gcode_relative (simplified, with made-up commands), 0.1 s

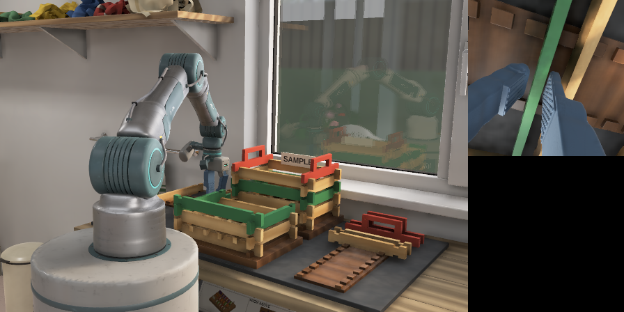R 525 491 55, -1 2 -100, -33 94 2, 20. Base. Camera -356 -987 526, 54 82 -18, 84 -55 1

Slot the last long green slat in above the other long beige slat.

G91 G1 X0.4 Y-0.3 Z-3.4
